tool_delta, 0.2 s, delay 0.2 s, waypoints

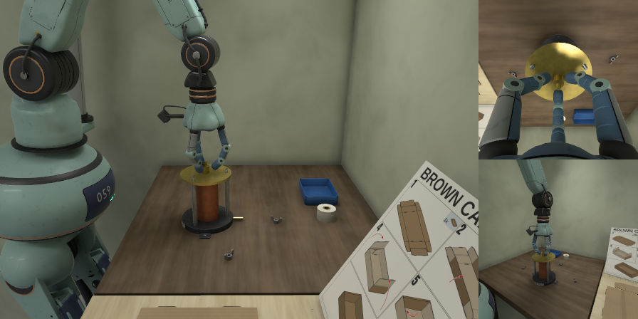R -81 320 833, 0 100 0, 50 0 87, 28, tips 0 -22 147, 18 11 147, -19 11 147. Camera 1274, 0 35 94, 100 0 0

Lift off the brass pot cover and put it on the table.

R500500507500501498501t500500500i500500500m500500500
